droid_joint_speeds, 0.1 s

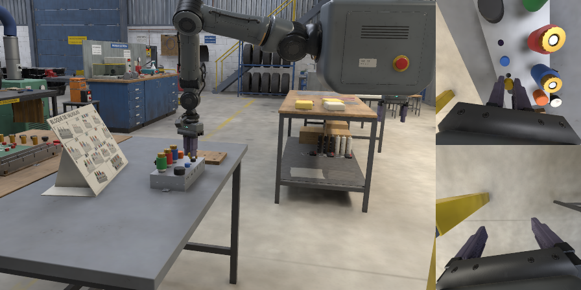R joints 102 44 -115 94 -73 8 139, 518 -289 206, 0 0 -100, 0 100 0, 94. L joints 29 108 -76 111 -41 1 62, 198 597 102, 0 0 -100, 54 84 0, 20. Torso joints 525. Base. Camera -1269 420 485, 97 5 -23, 5 -100 2

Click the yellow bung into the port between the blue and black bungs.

[0.00, 0.00, 0.00, 0.00, 0.00, 0.00, 0.00, 0.00, -0.03, -0.08, -0.05, -0.07, 0.07, -0.04, -0.01, 0.89, 0.000, 0.000, 0.000, 0.00]
